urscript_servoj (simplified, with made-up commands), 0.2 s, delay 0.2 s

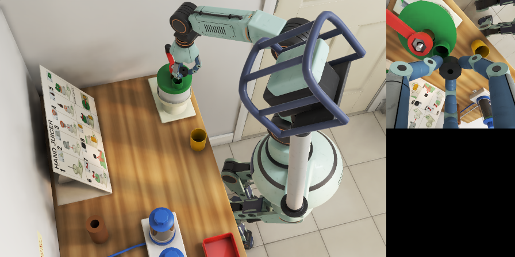R joints 16 -6 109 3 67 -149, 350 -91 290, 0 0 -100, -67 74 0, 26, tips 0 -21 146, 18 11 146, -18 11 146. Torso joints 186. Base. Camera 113 863 1570, 10 -50 -86, -97 -26 4
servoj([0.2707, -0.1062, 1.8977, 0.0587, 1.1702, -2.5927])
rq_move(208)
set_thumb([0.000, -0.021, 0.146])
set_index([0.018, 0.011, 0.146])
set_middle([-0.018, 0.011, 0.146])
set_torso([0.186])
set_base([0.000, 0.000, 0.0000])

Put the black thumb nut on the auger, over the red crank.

servoj([0.3237, 0.0084, 1.6779, 0.0615, 1.2787, -2.8515])
rq_move(234)
set_thumb([0.000, -0.008, 0.140])
set_index([0.000, -0.001, 0.136])
set_middle([-0.002, 0.001, 0.137])
